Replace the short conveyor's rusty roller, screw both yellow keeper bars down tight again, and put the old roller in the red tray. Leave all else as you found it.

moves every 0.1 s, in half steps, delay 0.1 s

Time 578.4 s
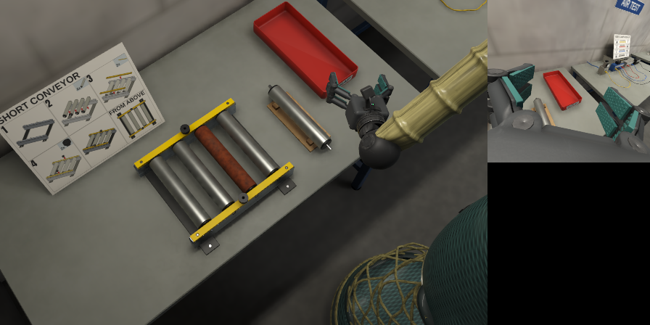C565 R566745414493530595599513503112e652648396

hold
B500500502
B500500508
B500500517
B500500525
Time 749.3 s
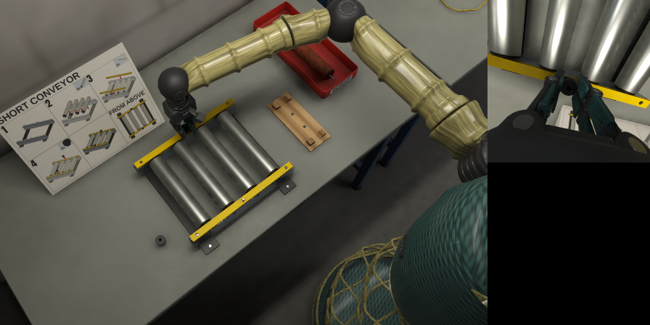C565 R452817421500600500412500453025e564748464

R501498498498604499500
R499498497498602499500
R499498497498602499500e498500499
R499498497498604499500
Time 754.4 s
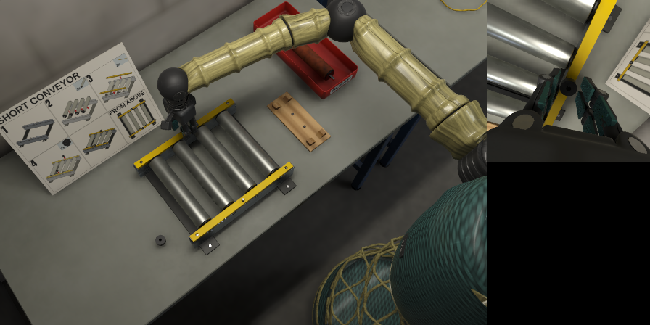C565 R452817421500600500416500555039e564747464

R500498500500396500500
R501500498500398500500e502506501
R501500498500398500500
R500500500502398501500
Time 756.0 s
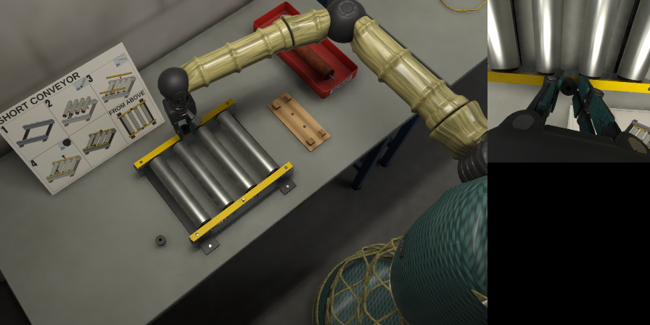C565 R452817421500600500403500474027e564747464

R501500498498602499500
R501500498498602499500
R499500497498604499500
R499500497498604499500e498500499
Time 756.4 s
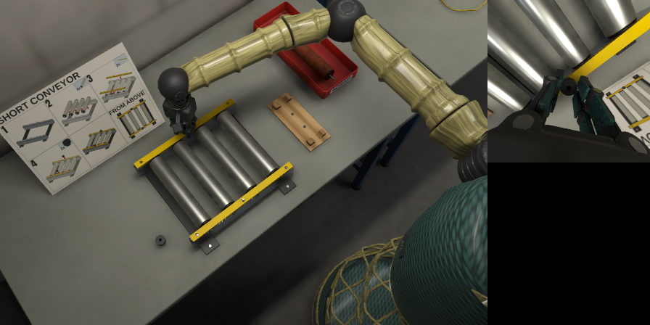C565 R452817421500600501413500549027e564746464

R499500497498602499500
R499500497497602501500
R499500497497604501500e502500501
R499500497497604501500
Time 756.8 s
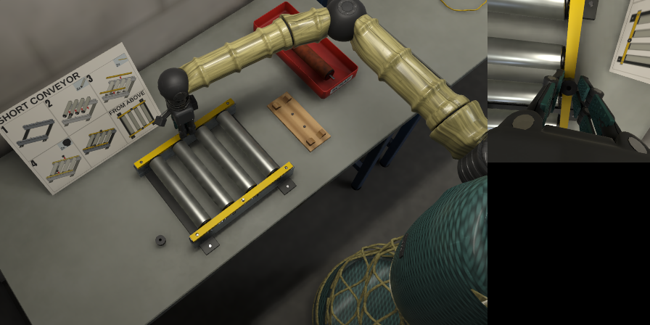C565 R452817421500600501472499596027e564746464

R499500497497604501500
R499500497497604501500e502500501
R499500497496602499500
R499500497497602501500
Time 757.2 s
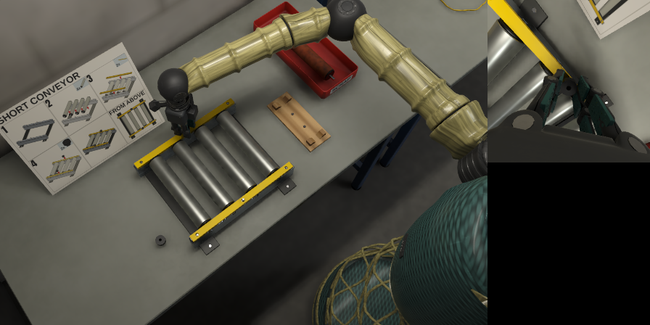C565 R452817421500600501548499588027e564745463

R499500497497602501500
R499500497497592501500e503502502
R499500497499576502500
R499500497499564502500
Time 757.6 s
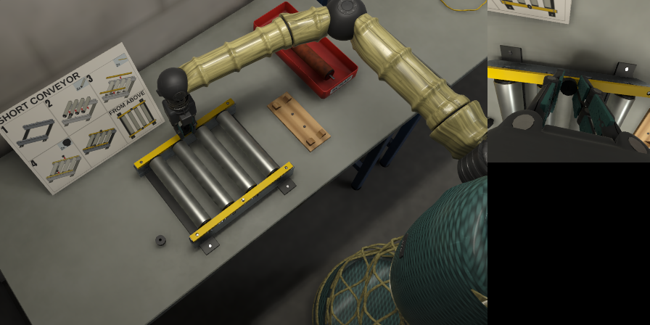C565 R452817421501600500593499538027e564744463

R499500497499560502500
R499500497499558502500
R499500497499560502500e505502503
R499500497499560502500
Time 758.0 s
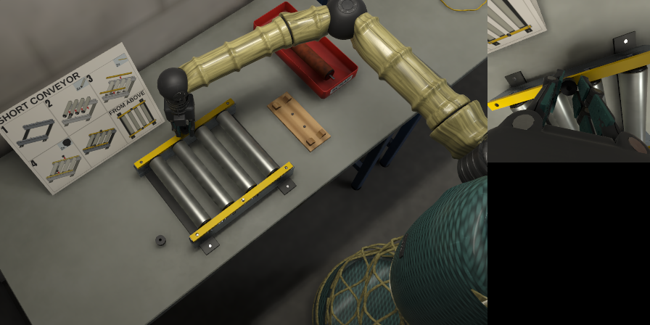C565 R452817421500600501600500495027e564743463

R499500497497562501500
R500500500498554499500
R499500497500534500500
R499498497500524500500
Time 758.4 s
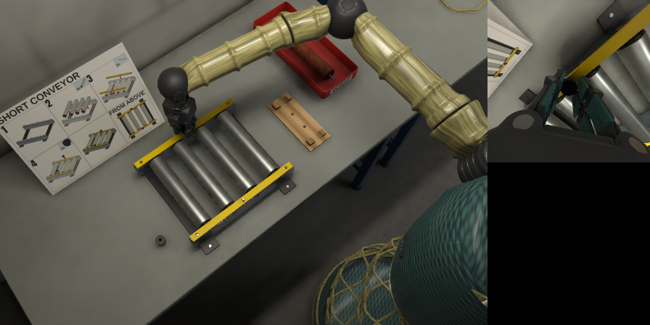C565 R452817421500600500591500459025e564742463

R499498497500522500500
R499498497500520500500
R499498497499520502500
R499498497499530502500e503504502
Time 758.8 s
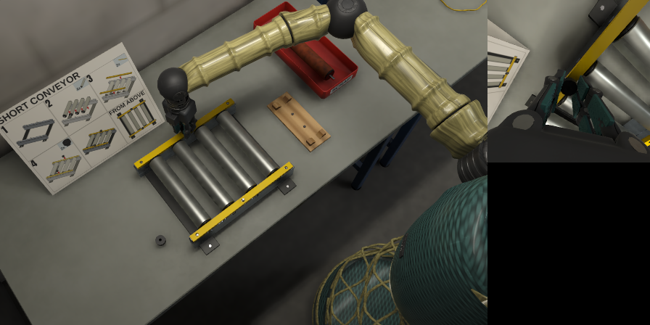C565 R452817421500600500585500447025e564742463

R499498497500546500500
R499498497500544500500
R499498497500526500500
hold
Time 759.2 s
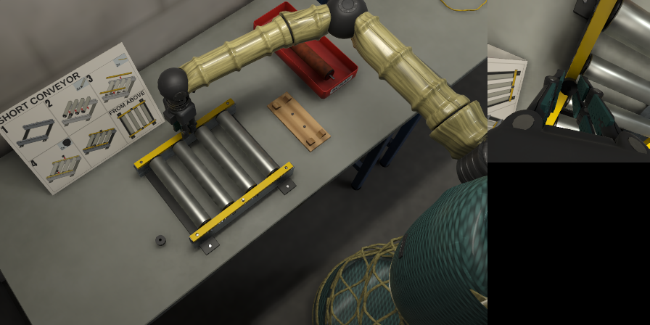C565 R452817421500600500570500428025e564742463

R501498498500500500500
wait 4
R499498497500500500520
R501496498
hold
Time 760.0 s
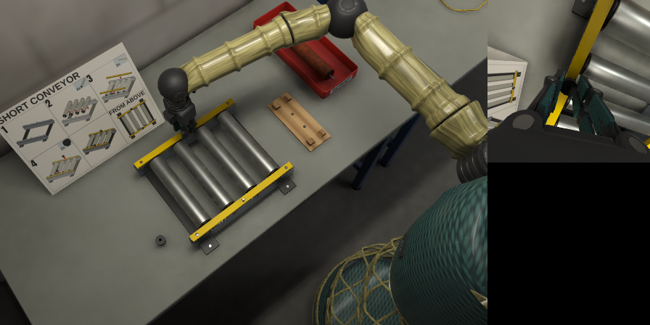C565 R452817421500600501570500428034e564742463

R500498500
hold
hold
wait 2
R500488500
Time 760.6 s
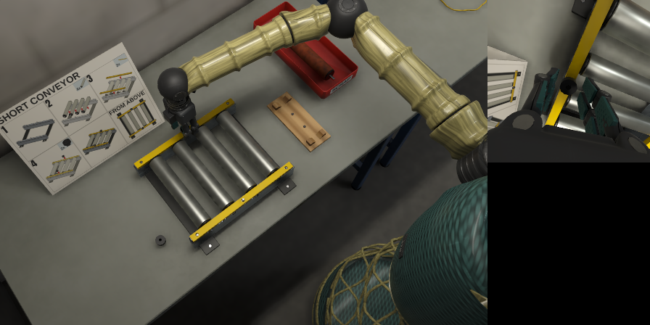C565 R452817421500600501570500428045e564742463

R500476500502494501500
R499458494502474508500
R496448481503450514500
R490454454510424521500
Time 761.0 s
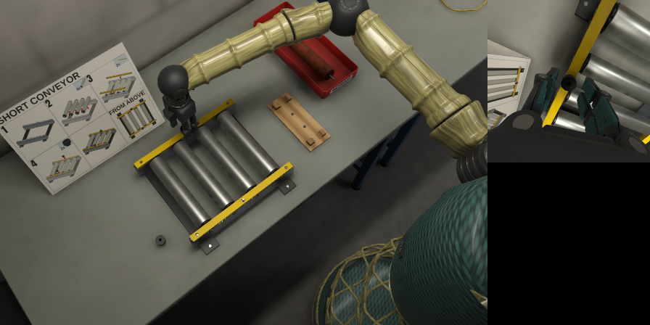C565 R452811421496600501579504438046e566738464

R483472425516408526500e500494500
R480484406521402526500
R478490398524402526500
R479492396529402522500
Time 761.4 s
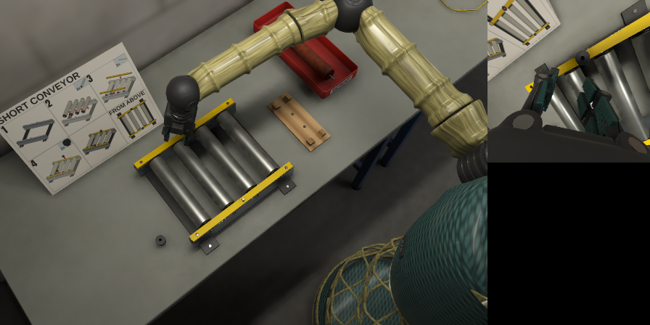C565 R448805404476597503597524504045e564736463

R479494393534404518500
R477496395535406512500e455488459
R479498393537404503500e446486448
R480502394535404495500e440484439
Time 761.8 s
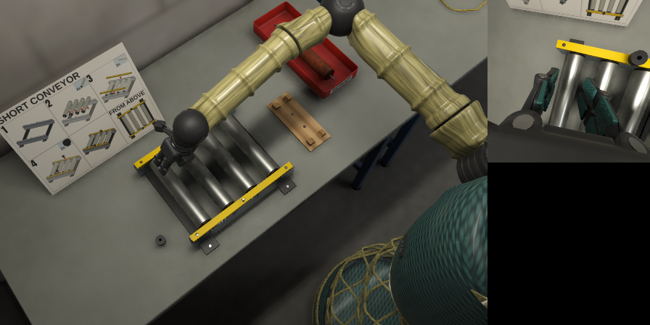C565 R444804381463593504564523573045e555732454

R480502394534406489500e437486433
R481506397531406483500e436492427
R483508401529406479500e433496418
R485516412525408478500
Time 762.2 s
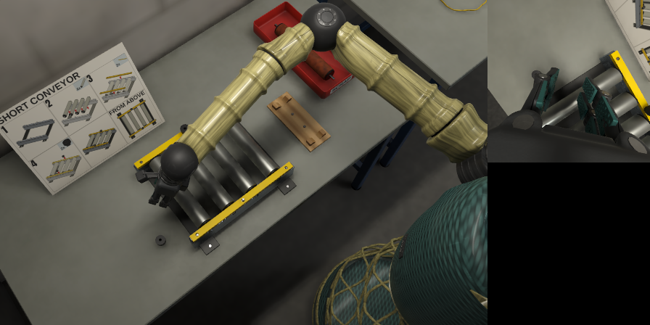C565 R440805358470595502500497600045e541730437

R487526423520408478500
R490538437516408477500
R491550450510408478500
R495558465506414480500
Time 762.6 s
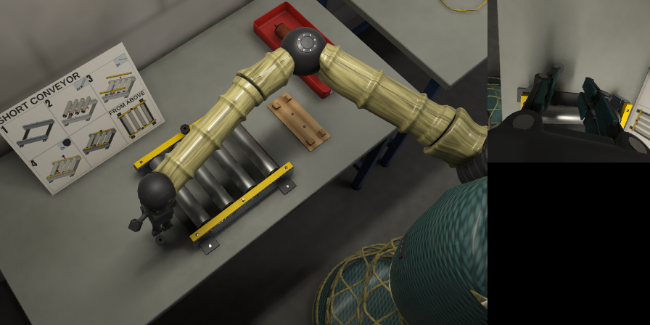C565 R437812343486599501434490575046e530736423

R497562479505422482500
R500554490502440487500
R501538496500460493500
R500518500499478497500
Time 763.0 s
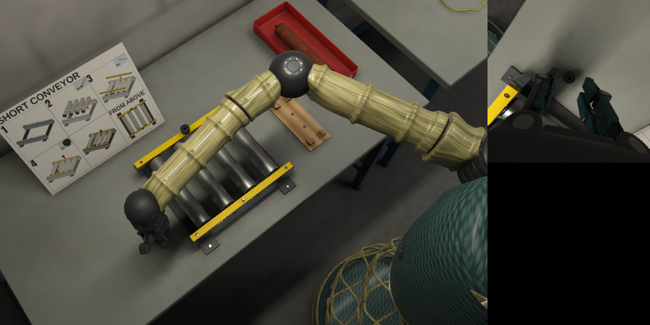C565 R437824338499600500405499532045e526744417

R502506501
hold
hold
hold
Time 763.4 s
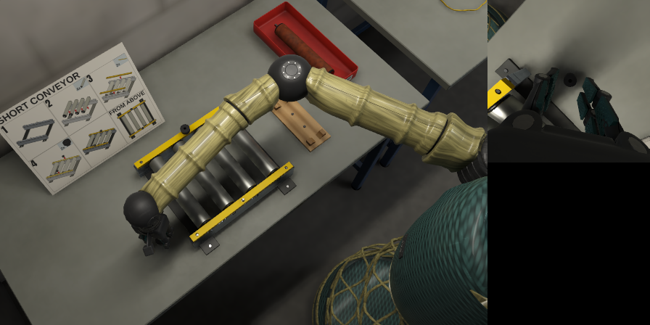C565 R437825339500600500403500526046e526745417

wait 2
R498506499500500500493
R498516499e498516499
R499528502
R499536502
R500534500
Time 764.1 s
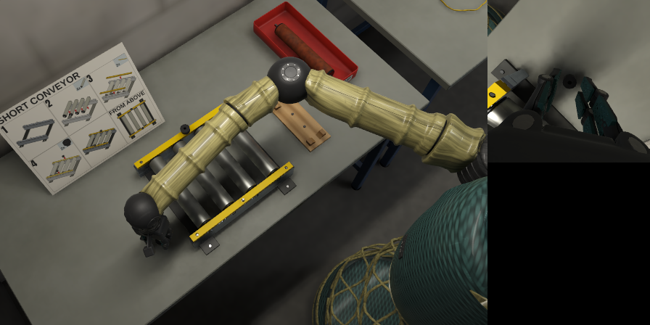C565 R436830339500600500403500526038e526748416

R500526500
R499518502
R500514500
R500508500
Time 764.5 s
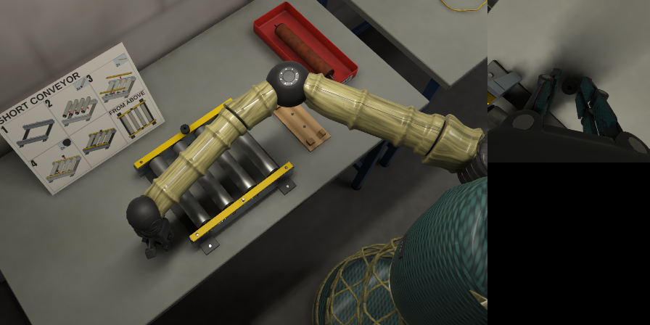C565 R436835339500600500403500526039e525751416

hold
R500500500503500499461
hold
R501500498500500500500
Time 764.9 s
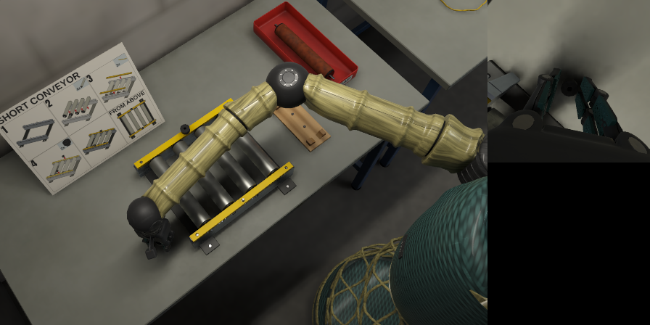C565 R436836339500600501403500526030e525751415

hold
hold
R500492500
R500482500
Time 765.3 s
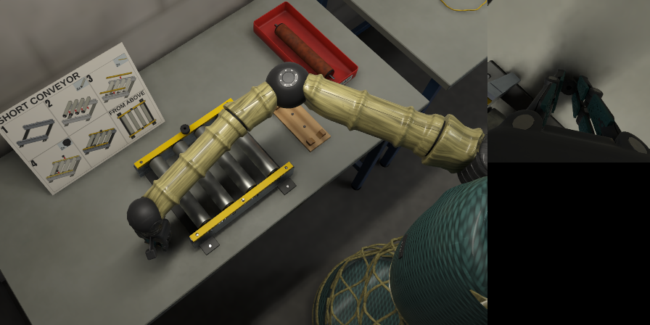C565 R437836339500600500403500526025e525751416

R500470500
R500462500
R500466500
R501476498
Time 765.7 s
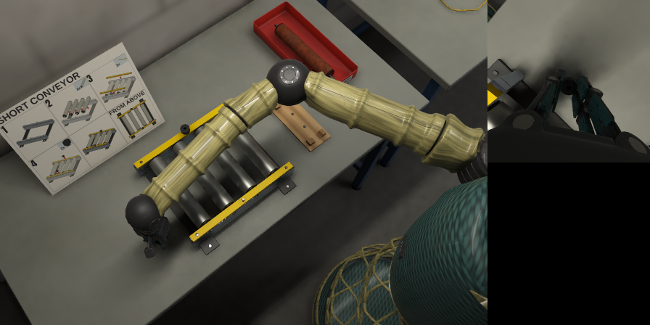C565 R436829339500600500403500526024e526747416

R501490498
hold
hold
hold
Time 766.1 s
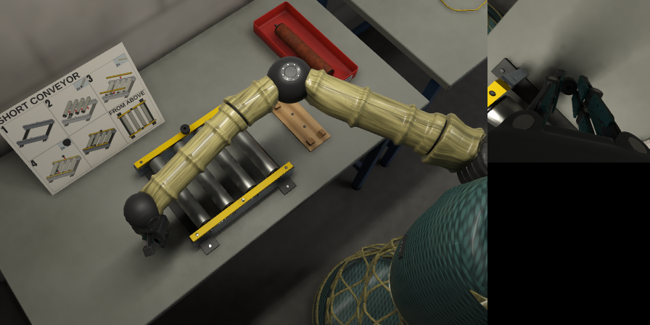C565 R436827339500600500403500526024e526746416

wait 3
R500488500500498500500
R500472500501492503500
R500452500502474508500
R504434501501450516500
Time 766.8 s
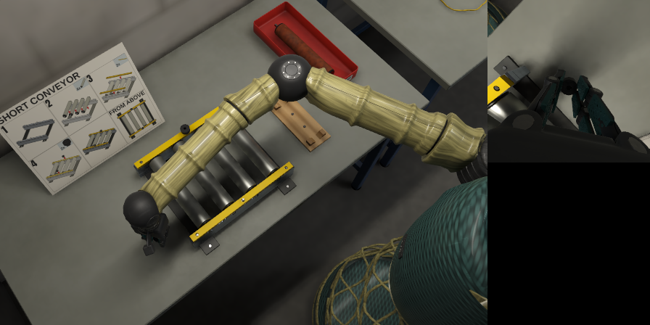C565 R436822339497600501401497516024e527743418

R515424506504426522500
R531424514511410527500
R560442526517404529500e557462583
R582464537521404529500e571472597
